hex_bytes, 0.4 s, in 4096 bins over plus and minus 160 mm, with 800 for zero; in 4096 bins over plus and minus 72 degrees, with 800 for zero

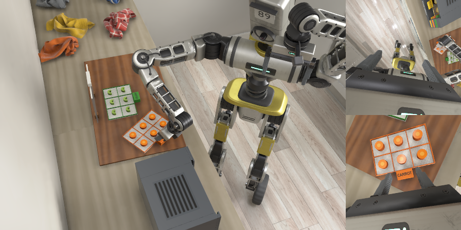R -51 1260 915, -41 85 34, 64 0 77, 64. L 337 766 775, 0 100 0, -93 0 38, 110. Base. Camera 1330, 0 78 63, 100 0 0

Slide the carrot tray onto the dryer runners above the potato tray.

7A67FC86D8028077FA6B4800800800800800800000800800800
